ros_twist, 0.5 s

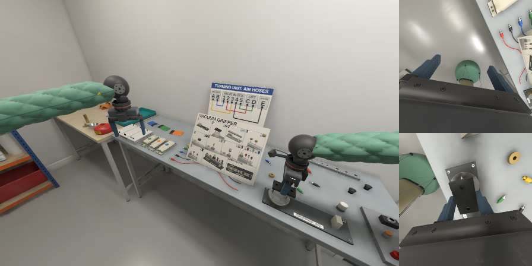R 460 -431 95, 0 0 -100, 74 -67 0, 47. L 743 218 260, 0 0 -100, 0 -100 0, 110. Base. Camera 150 -16 573, 86 -14 -50, -16 -99 0

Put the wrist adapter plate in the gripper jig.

right_twist: {linear: {x: 0.002, y: 0.010, z: 0.000}, angular: {x: 0.00, y: 0.00, z: 0.00}}
right_gripper: {position: 0.037}
left_twist: {linear: {x: 0.000, y: 0.000, z: 0.000}, angular: {x: 0.00, y: 0.00, z: 0.00}}
left_gripper: {position: 0.110}
cmd_vel: {linear: {x: 0.000, y: 0.000}, angular: {z: 0.000}}
